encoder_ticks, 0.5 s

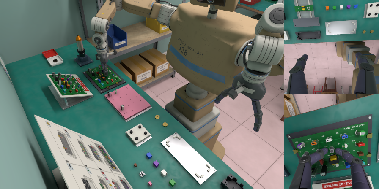R joints 114 56 -128 101 -69 8 57, 375 -421 35, 0 0 -100, 25 97 0, 19, tips 0 -18 146, 0 18 147. L joints 170 46 -133 123 -84 50 -120, 274 350 291, 0 0 -100, 0 -100 0, 126, tips 0 75 146, 0 -74 147. Torso joints 425. Base. Camera 785 528 787, -43 -59 -68, -81 59 0
3346,2687,597,3198,1264,2137,2696,19,0,-18,146,0,18,147,3982,2572,530,3451,1094,2615,679,126,0,75,146,0,-74,147,425,0,0,2048

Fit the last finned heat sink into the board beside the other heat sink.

3379,2598,625,3209,1242,2186,2747,32,0,-24,146,0,24,147,3981,2573,530,3451,1094,2614,679,126,0,75,146,0,-74,147,425,0,0,2048
